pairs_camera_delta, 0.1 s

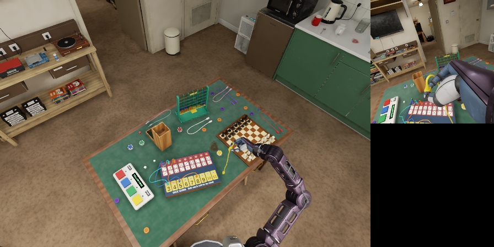R 235 121 1054, -82 39 43, -7 -81 59, 2, tips 12 28 104, 13 48 105, 6 38 53, -9 35 47, -18 35 43. Base. Camera 1472, 0 -59 -81

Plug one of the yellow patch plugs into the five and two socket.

position x=+1 y=+1 z=-1 grip=-2 thumb thumb_x=+1 thumb_y=+13 thumb_z=-4 index index_x=+2 index_y=-13 index_z=-5 middle middle_x=+0 middle_y=+0 middle_z=+0 ring ring_x=+0 ring_y=+0 ring_z=+0 little little_x=+0 little_y=+0 little_z=+0 | base forward=+2 left=+0 turn_left=+0.1
